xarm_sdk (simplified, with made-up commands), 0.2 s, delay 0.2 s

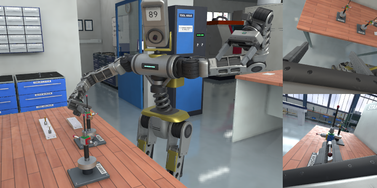R 479 -108 136, 35 94 0, 84 -31 45, 12. L 239 491 400, 61 -29 -74, -37 -93 6, 110. Base. Camera 1138 839 486, -73 -64 -23, -66 75 -1
right.set_servo_cartesian([478.7, -107.5, 135.6, 89.8, -63.4, 159.9])
right.set_gripper_position(91)
left.set_servo_cartesian([239.0, 491.3, 399.9, 175.1, -42.1, -18.2])
left.set_gripper_position(850)
base.move(0.0, 0.0, 0.0)

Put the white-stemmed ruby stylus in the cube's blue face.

right.set_servo_cartesian([481.4, -103.1, 135.3, 89.5, -62.9, 160.1])
right.set_gripper_position(72)
left.set_servo_cartesian([238.9, 491.2, 400.0, 175.1, -42.1, -18.2])
